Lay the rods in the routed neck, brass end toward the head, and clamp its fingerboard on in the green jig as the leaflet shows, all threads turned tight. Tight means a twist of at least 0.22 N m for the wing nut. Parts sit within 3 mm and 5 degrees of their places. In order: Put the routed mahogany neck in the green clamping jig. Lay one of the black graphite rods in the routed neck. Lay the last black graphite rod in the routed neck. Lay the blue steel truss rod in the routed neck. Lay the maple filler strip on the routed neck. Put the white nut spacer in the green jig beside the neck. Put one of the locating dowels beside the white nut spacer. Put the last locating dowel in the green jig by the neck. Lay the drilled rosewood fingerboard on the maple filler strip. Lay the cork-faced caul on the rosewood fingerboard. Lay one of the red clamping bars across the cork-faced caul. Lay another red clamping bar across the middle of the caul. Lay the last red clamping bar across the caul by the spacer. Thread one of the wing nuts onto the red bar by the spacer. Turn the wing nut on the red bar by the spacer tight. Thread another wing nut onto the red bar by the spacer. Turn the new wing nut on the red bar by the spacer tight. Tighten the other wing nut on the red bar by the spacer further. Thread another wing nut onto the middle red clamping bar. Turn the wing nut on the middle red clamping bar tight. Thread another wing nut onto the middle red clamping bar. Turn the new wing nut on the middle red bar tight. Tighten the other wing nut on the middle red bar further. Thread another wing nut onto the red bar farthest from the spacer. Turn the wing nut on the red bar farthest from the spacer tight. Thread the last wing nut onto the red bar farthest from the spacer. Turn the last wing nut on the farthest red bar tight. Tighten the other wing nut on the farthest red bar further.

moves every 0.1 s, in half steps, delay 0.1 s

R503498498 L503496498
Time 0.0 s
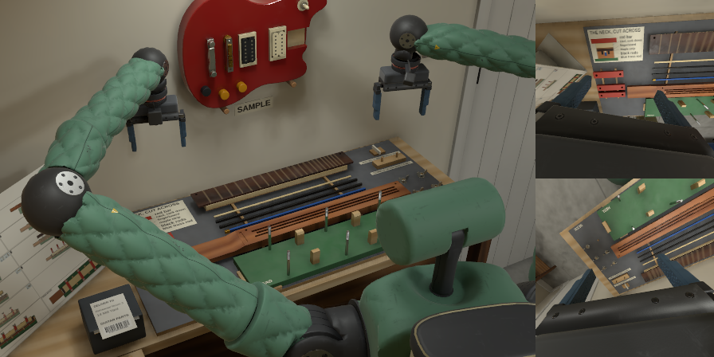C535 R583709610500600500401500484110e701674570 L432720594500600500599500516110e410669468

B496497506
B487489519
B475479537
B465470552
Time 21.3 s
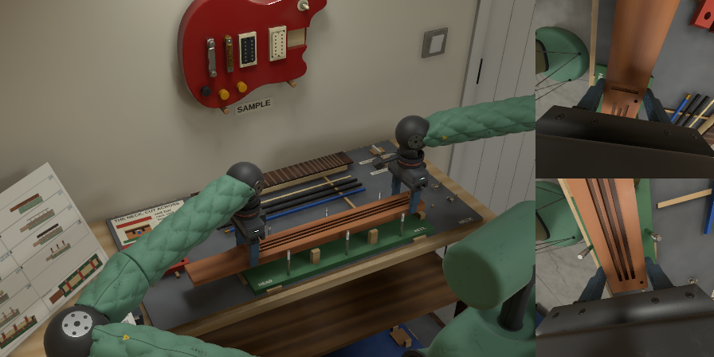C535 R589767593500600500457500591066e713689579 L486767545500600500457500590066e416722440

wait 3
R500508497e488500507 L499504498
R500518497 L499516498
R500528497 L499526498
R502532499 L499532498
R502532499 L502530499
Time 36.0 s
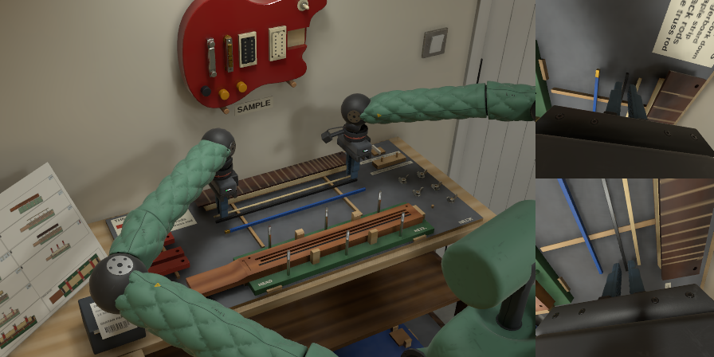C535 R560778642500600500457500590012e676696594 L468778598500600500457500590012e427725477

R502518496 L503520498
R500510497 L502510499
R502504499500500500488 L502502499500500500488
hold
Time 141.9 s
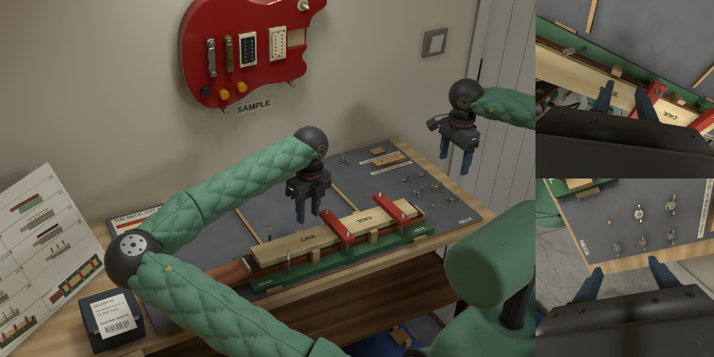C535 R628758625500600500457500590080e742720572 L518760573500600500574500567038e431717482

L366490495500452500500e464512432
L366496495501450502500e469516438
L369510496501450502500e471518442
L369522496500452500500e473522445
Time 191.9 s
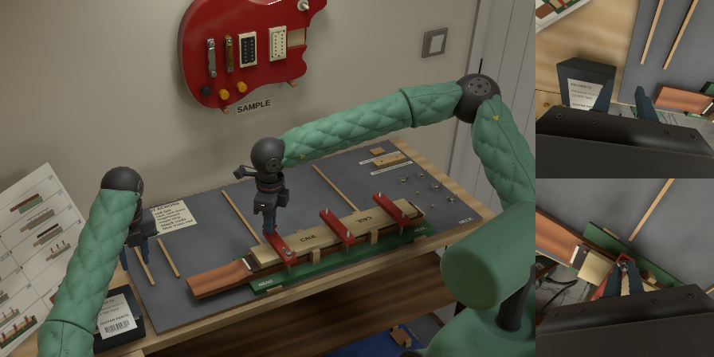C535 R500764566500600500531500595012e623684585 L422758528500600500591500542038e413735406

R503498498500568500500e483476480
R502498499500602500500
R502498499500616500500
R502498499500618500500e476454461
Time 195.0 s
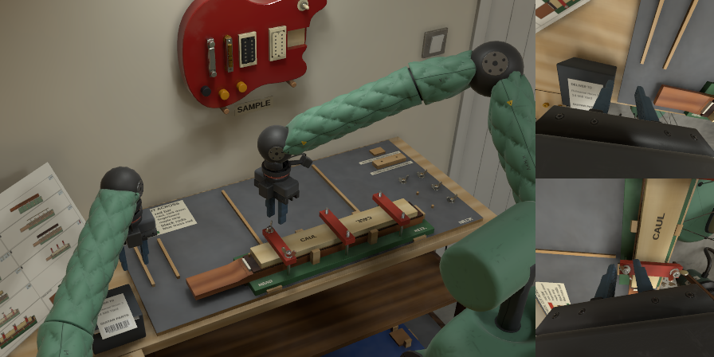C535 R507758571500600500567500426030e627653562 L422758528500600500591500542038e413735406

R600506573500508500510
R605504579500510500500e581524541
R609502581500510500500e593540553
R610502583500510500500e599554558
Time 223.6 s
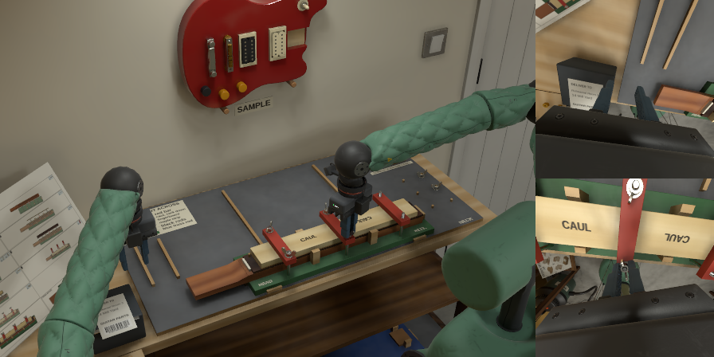C535 R548764560500600500571500571017e669691593 L422758528500600500591500542038e413734406

hold
hold
hold
R504496499
R504490499
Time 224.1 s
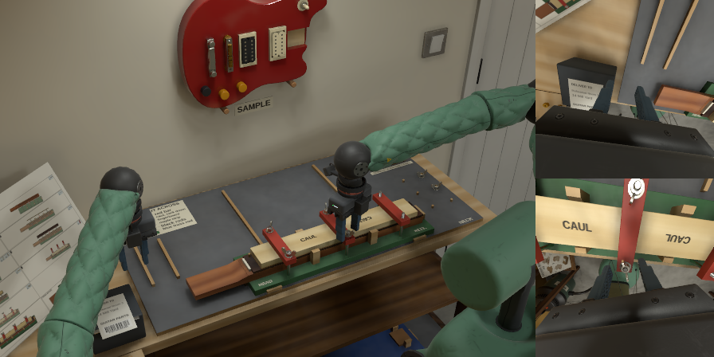C535 R548764560500600500570500571046e669691593 L422758528500600500591500542038e413734406

R502484496
R495482484
R490488467500498500500e473488498
R493492448500488500500e469490498
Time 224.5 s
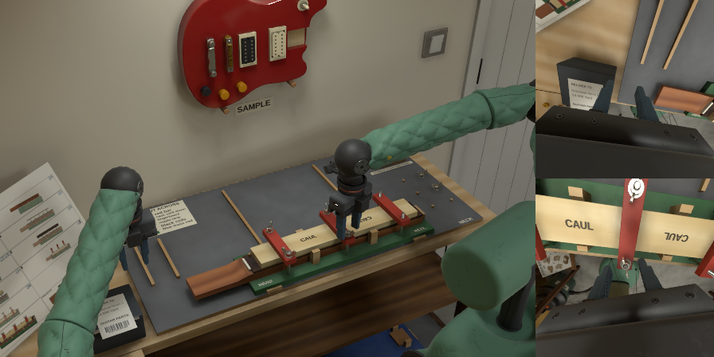C535 R547761558500600500570500571046e667689592 L422758528500600500591500542038e413734406

R498496441500480500500e470496500
R493498458500474500500
R481498482498472501500
R474498509498472501500
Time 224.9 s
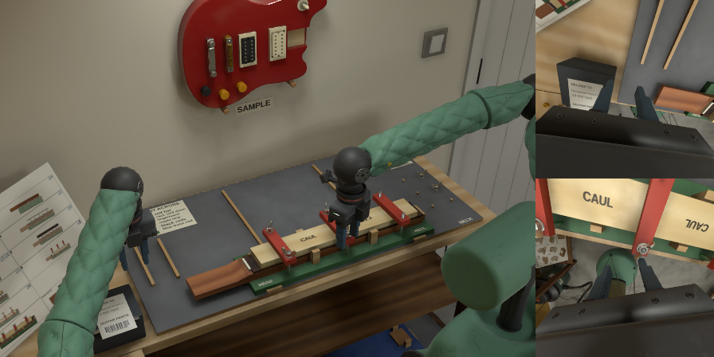C535 R545761549501600501559499581046e662688592 L422758528500600500591500542038e413734406

R476498525498472501500
R483500538501472502500
R492498543501472502500
R512498536501472502500
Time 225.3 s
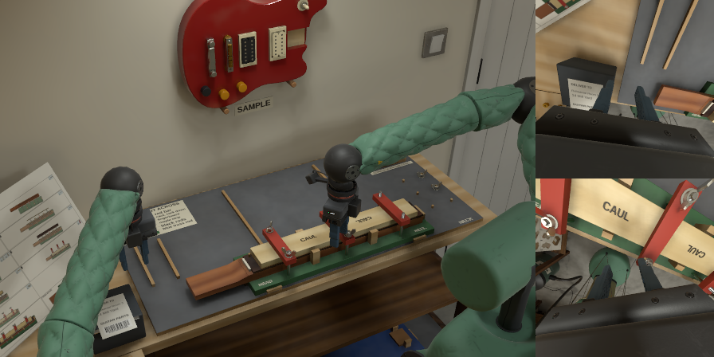C535 R541761554500600500542500591045e660693594 L422758528500600500591500542038e413734406

R531496522500472500500
R544498502500472500500e531514504
R546498488500474500500
R548498474500474500500
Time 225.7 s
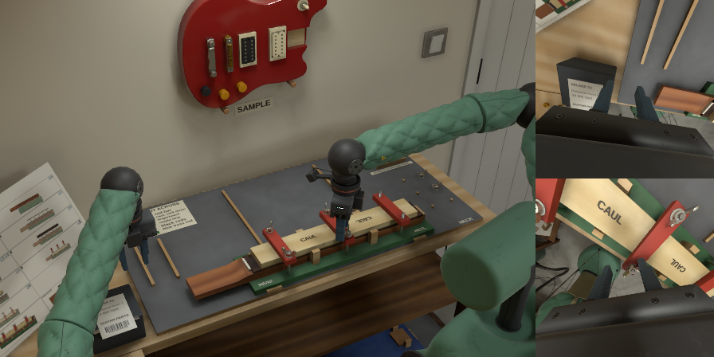C535 R546761557500600500523500597046e668695595 L422758528500600500591500542038e413734406

R548498464500474500500
R533498460500472500500
R510496463500472500500
R486496475500472500500
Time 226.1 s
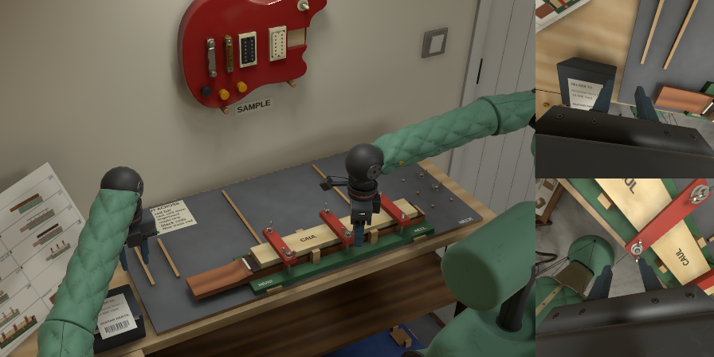C535 R554761551499600500504500600046e671697595 L422758528500600500591500542038e413734406

R473498488500474500500
R464498502500472500500
R461498512500472500500e456512508
R471498524500472500500
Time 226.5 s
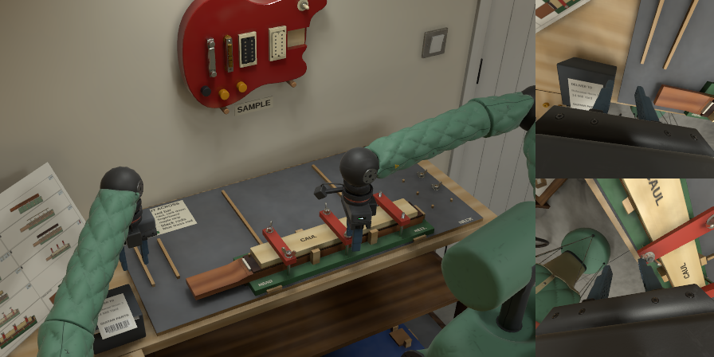C535 R548761549500600500484500599046e664698596 L422758528500600500591500542038e413734406

R485498534500474500500
R508498534501472502500
R527498530501472502500
R544498519501472502500
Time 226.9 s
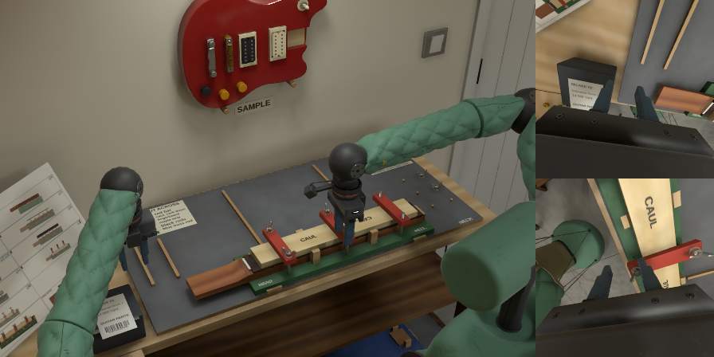C535 R546761555500600500465500594046e666702598 L422758528500600500591500542038e413734406

R550498513500476500500
R536496505500484500500
R518496501
hold
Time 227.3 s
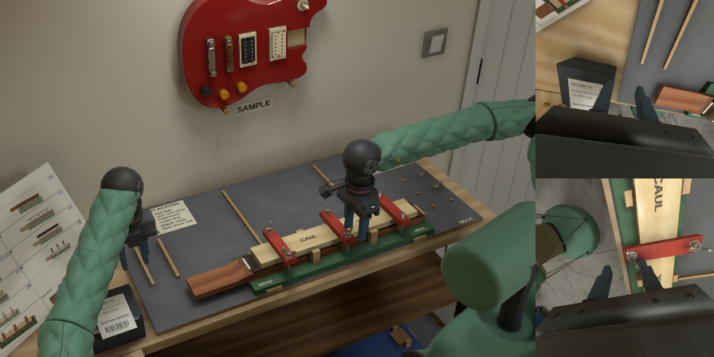C535 R553761558499600500452500588046e673705598 L422757528500600500591500542038e413734406

hold
R522498493500490500500e512502499
R542498486500478500500
R538496477500472500500
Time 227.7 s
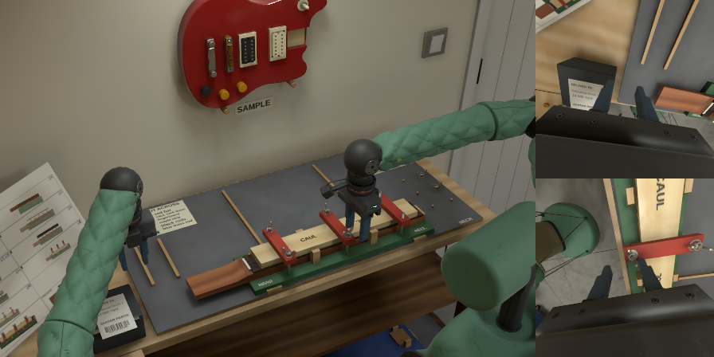C535 R555761557500600500448500585047e676705598 L422758528500600500591500542038e413734406

R516496471500472500500
R491498472500472500500
R474498479500472500500
R462498486500474500500
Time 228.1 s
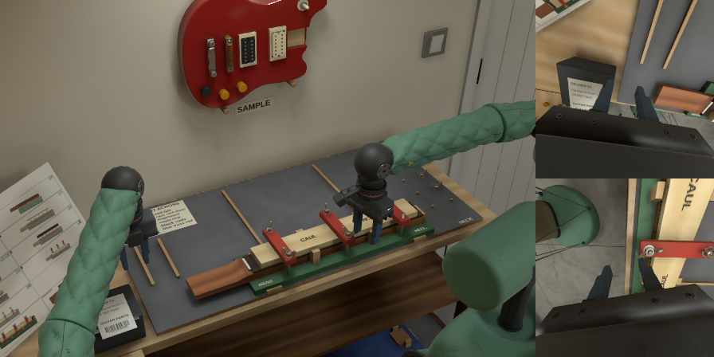C535 R557761552500600500432499573046e673706598 L422757528500600500591500542038e413735406

R457498492500472500500
R466498508500472500500
R482498526498472501500e483518508
R505498536498474501500
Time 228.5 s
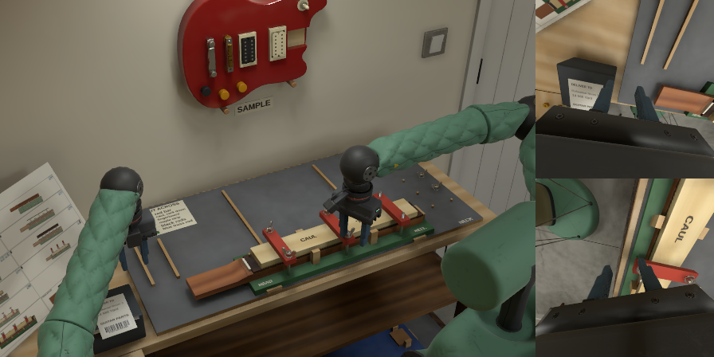C535 R549761552500600500419500559046e666707600 L422758528500600500591500542038e413734406

R518498537500474500500
R509500528501484502500
R490502520
R487510510
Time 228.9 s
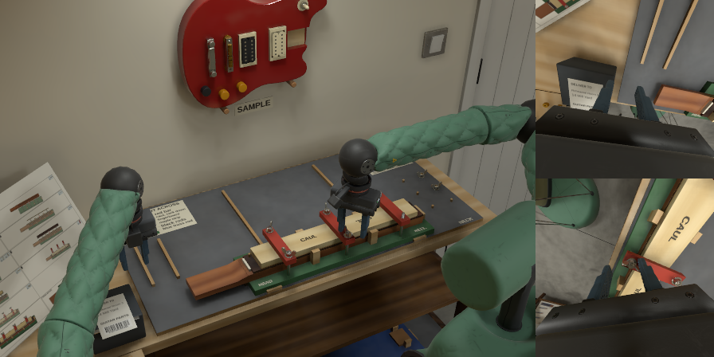C535 R550761559500600500411500546046e669710601 L422758528500600500591500542038e413734406

R494516502
hold
R503502498500500500460
R503498498500500500460
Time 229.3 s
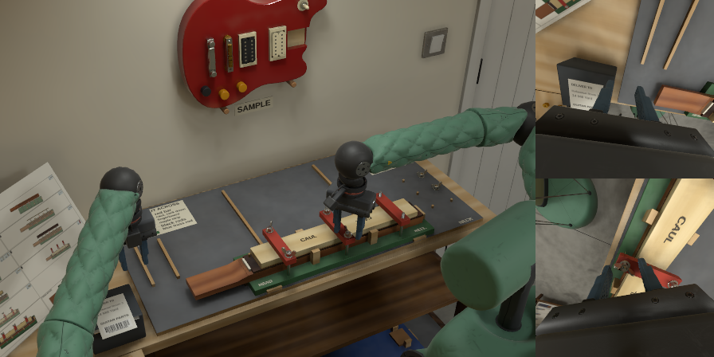C535 R548764560500600500412500547046e668712601 L422758528500600500591500542038e413734406

R503498498500500500460
R503498500500500500460
R503498500500500500477
hold
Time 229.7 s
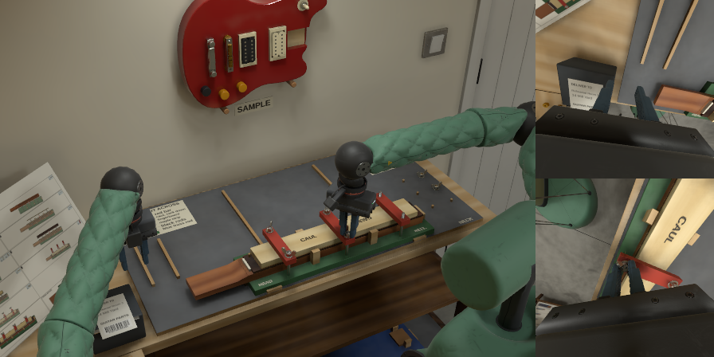C535 R548764560500600500411500546013e668712601 L422758528500600500591500542038e413734406

R503498498500508500500
R503498498500546500500e495486496
R503498498500588500500
R504498499500614500500
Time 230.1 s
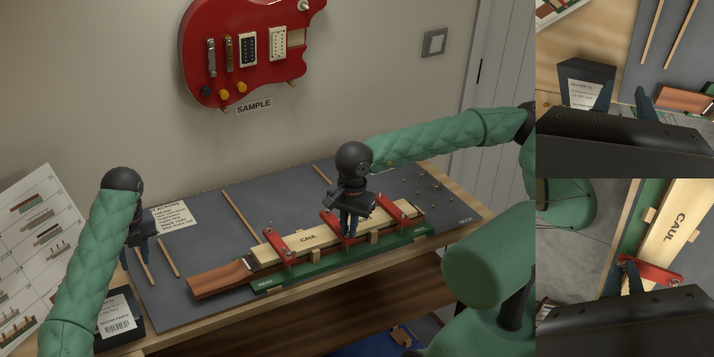C535 R548764560500600500423500563012e668708600 L422758528500600500591500542038e413734406

R504498499500622500500e496466488
R504498499500622500500
R503498498500620500500e495460486
R503498498500620500500
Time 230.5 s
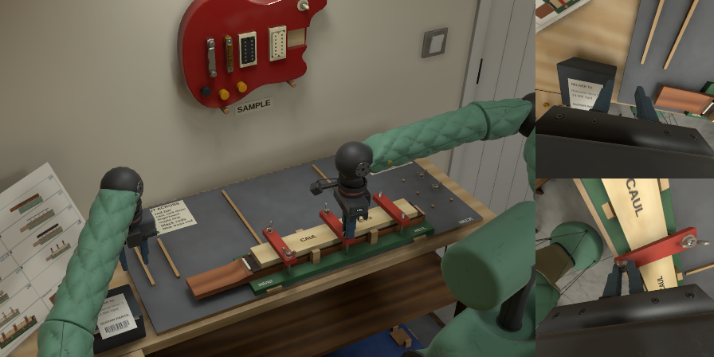C535 R548764560500600500496500600012e669700597 L422758528500600500591500542038e413734406

R503498498500620500500e494460485
R504498499500620500500
R504498499500614500500e491460482
R504498499500574500500
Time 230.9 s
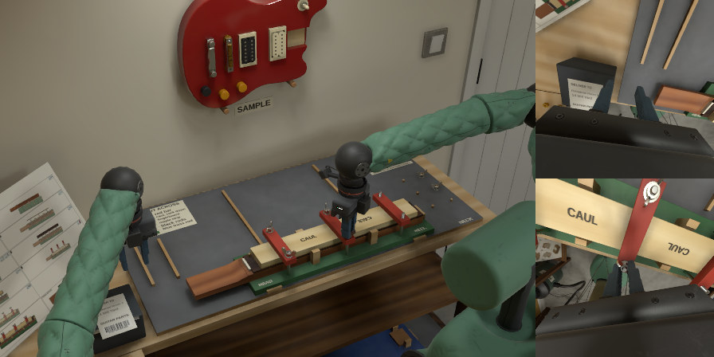C535 R548764560500600500571500570012e669692593 L422758528500600500591500542038e413734406

R504498499500532500500
hold
hold
R504498499500504500517
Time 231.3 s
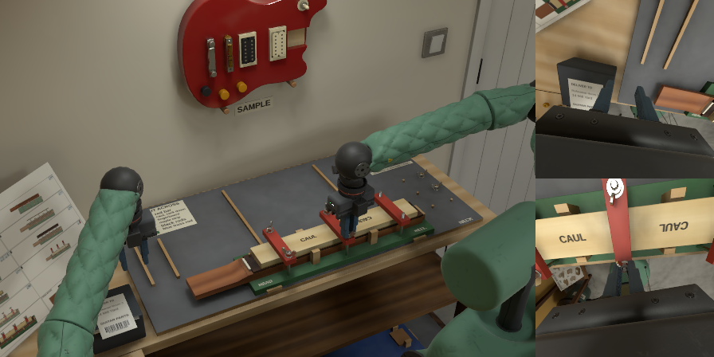C535 R548764560500600500585500553013e669690592 L422758528500600500591500542038e413734406

hold
hold
R502496499
hold
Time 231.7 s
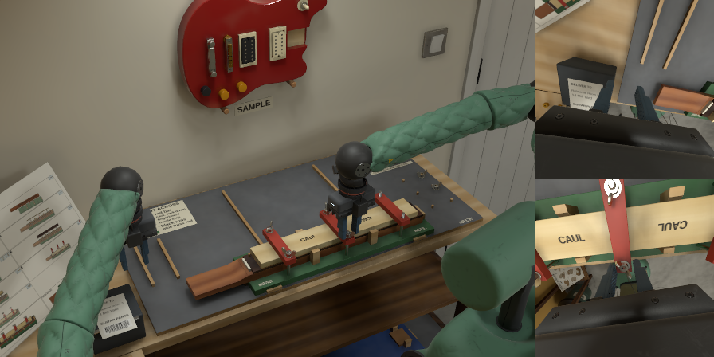C535 R548764560500600500585500552030e669690592 L422758528500600500591500542038e413734406

R502490499
R502484499
R504478499
R504478499500498500500
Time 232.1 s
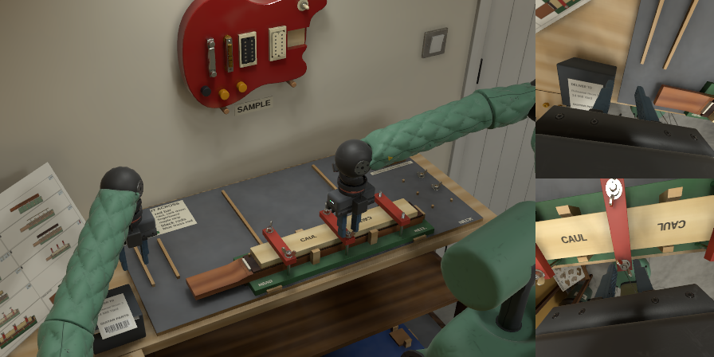C535 R548762560500600500585500552030e670689592 L422758528500600500591500542038e413734406

R501482502500492500500
R499488506500484500500
R496490511500466500500
R493490518500450500514
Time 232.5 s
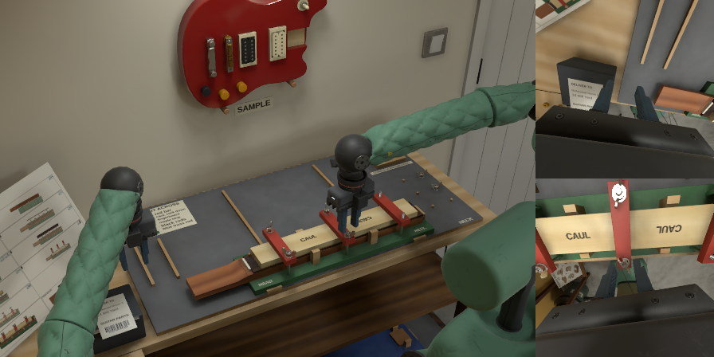C535 R548759561500600500578500562030e670690592 L422758528500600500591500542038e413734406

R491494524500428500500e483534518
R488496531500412500500e483540520
R486498535500400500500e482548523
R485498536500396500500e480550523
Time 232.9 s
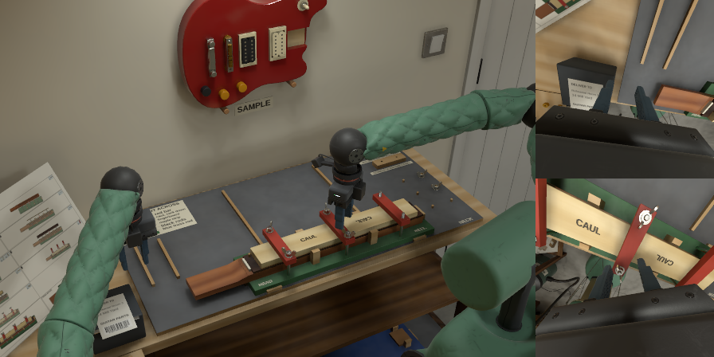C535 R545758567500600500531500595044e668697596 L422758528500600500591500542038e413734406

R483498538501390502500e478550521
R483496538501392502500e477550520
R484496539500390500500e476548518
R486498538500390500500e474542515
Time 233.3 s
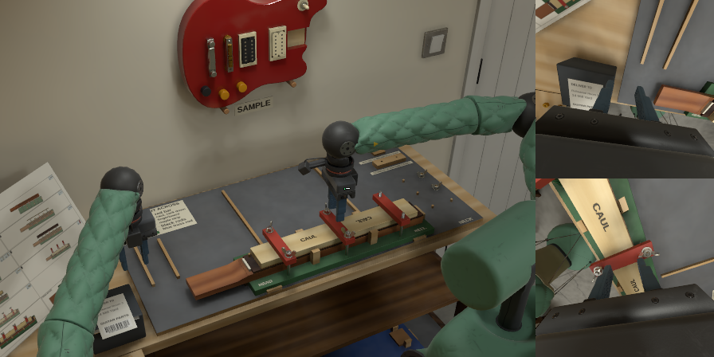C535 R541758575500600500456500590044e665706599 L422758528500600500591500542038e413734406

R486498535500400500500
R487498530501414502500
R491498522501434502500
R495496516501448502500
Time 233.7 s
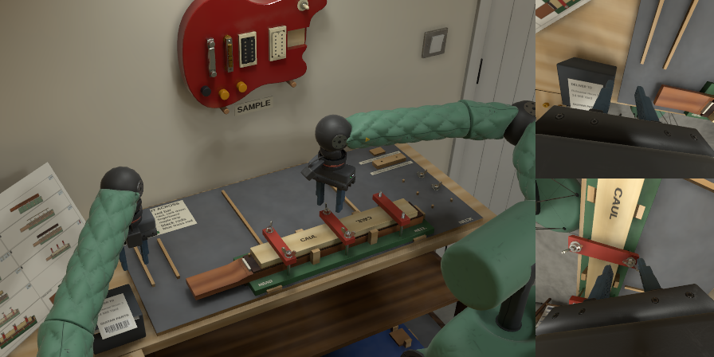C535 R538758582500600500412500547044e663712601 L422758528500600500591500542038e413734406

R497498510500470500500
R500500503500486500500
R502502499
R503502500
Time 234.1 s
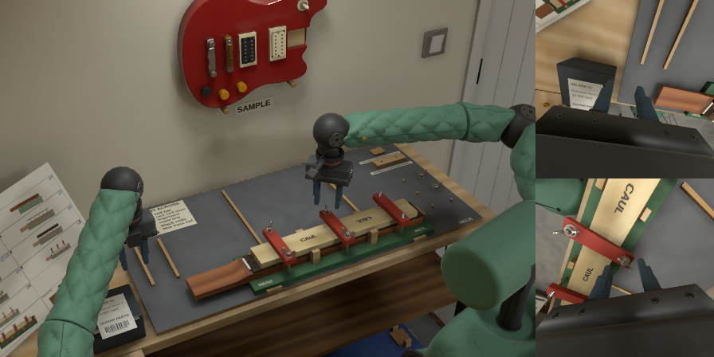C535 R537759583500600500406500534044e662714602 L422758528500600500591500542038e413734405

R503508500500500500500
R503516498
R503520498
R503520498
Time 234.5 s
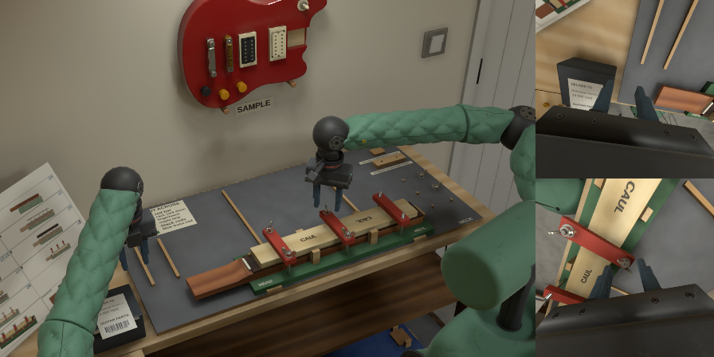C535 R537762583500600500406500534044e662716602 L422758528500600500591500542038e413734406

R503512500e491506502
R502504499500500500460
R502496499501500502460
R503498498500500500460
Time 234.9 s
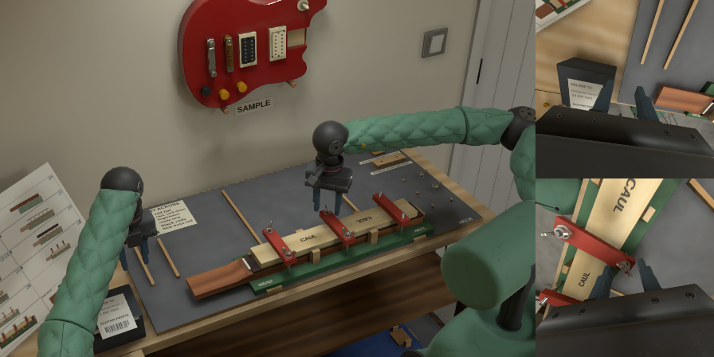C535 R537764583500600500406500534035e662716602 L422758528500600500591500542038e413734405

R503498500500500500465
R503498500
hold
R504498499500502500500
R504498499500536500500
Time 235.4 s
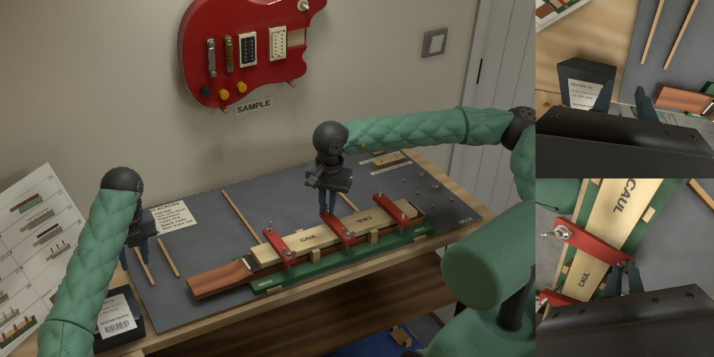C535 R537764583500600500406500534012e662716602 L422758528500600500591500542038e413734406

R503498500500578500500
R504498499500604500500e491478494
R504498499500610500500
R504498499500610500500
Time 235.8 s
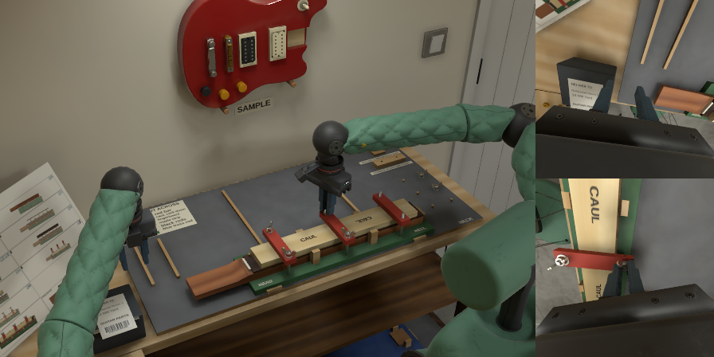C535 R537764583500600500444500583012e663711601 L422758528500600500591500542038e413734406

R504498499500610500500e491474492
R503498498500614500500
R503498498500612500500
R503498498500614500500e488472491
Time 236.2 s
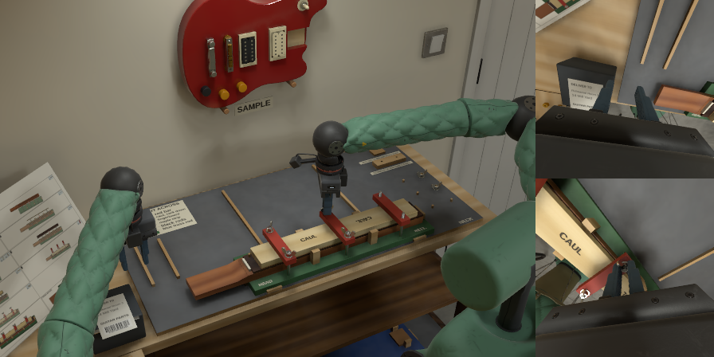C535 R537764583500600500519500598012e663705599 L422758528500600500591500542038e413734406

R503498498500610500500
R503496498500612500500
R503496498500608500500e489470488
R503496498500578500500
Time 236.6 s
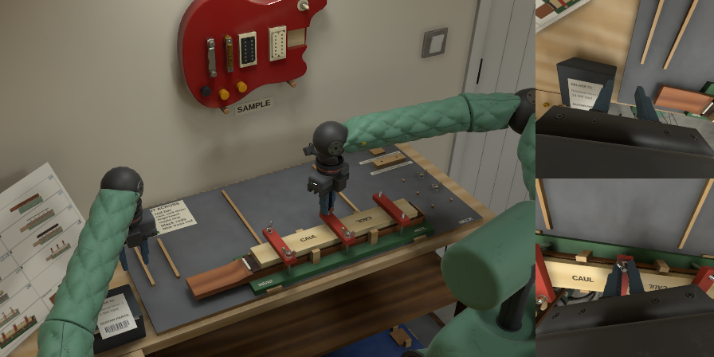C535 R537764583500600501581500559013e663699597 L422758528500600500591500542038e413734406

R503496498500538500500
hold
hold
R503496498498506501517
hold
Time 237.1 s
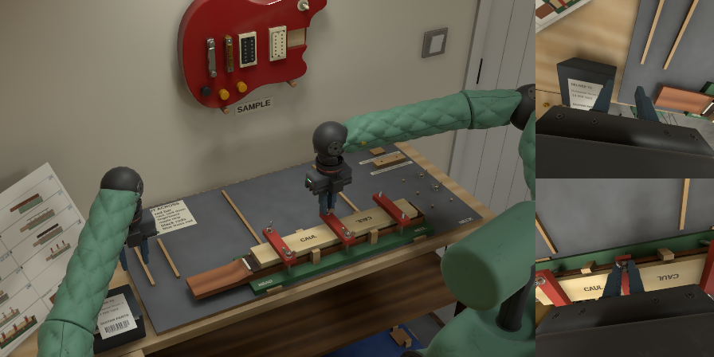C535 R537764583500600501588500547013e663697596 L422758528500600500591500542038e413734406

hold
hold
hold
R503490500
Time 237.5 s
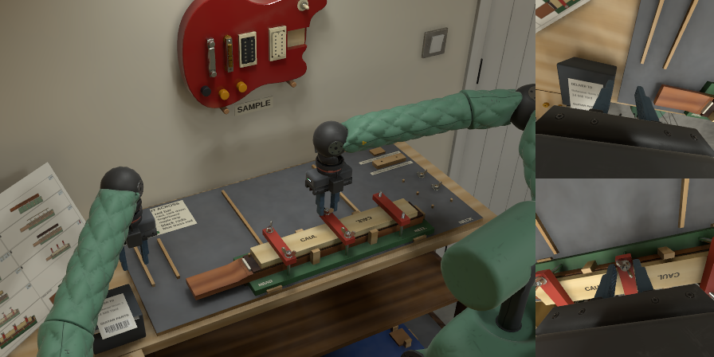C535 R537764583499600500589500545030e663697596 L422758528500600500591500542038e413734406

R503480500
R503470500
R503468498
R510474503500504500500
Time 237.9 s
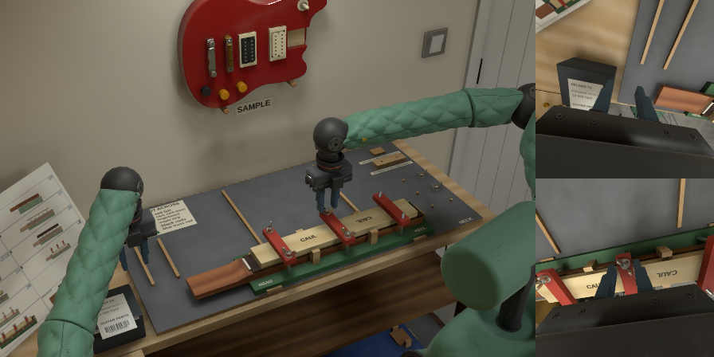C535 R537760583499600500590501544030e664695595 L422758528500600500591500542038e413734406

R516486511500508500500
R530494523500516500500
R544498535500524500500
R562502549500534500500e546506498
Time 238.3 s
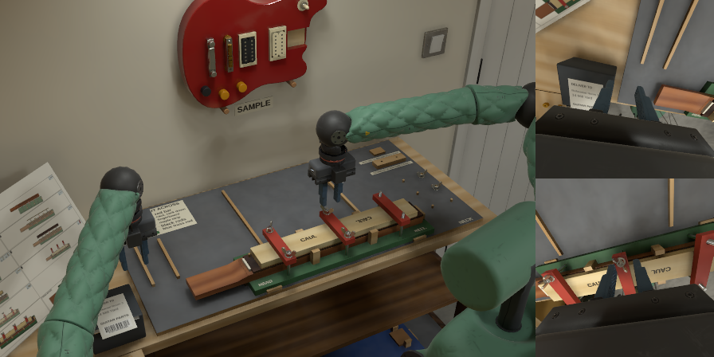C535 R541758587500600500593500537030e669695595 L422758528500600500591500542038e413734406

R577508562500542500510e559508495
R587516572500548500500e569516495
R595524579500552500500e572524496
R597520582500554500500e572524493
